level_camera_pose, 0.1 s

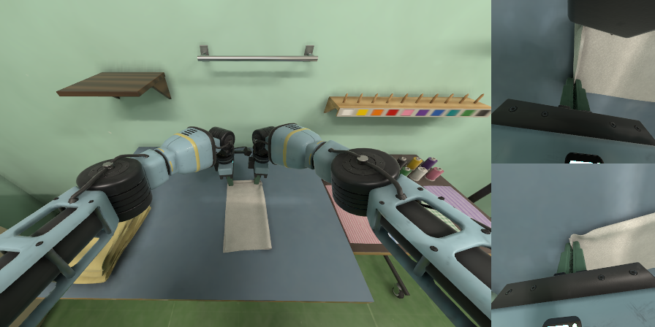R 46 517 451, -10 99 -4, 1 -3 -100, 3. L -61 517 443, 10 99 -5, 1 -5 -100, 3. Base. Head 0 43. Camera 531, 0 68 73, 100 0 0
R511629363490599496501497400003 L485629361510599495501495400003 B500500500 E500500

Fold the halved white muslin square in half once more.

R512630363490599496501496400005 L484630361509599495501494400006
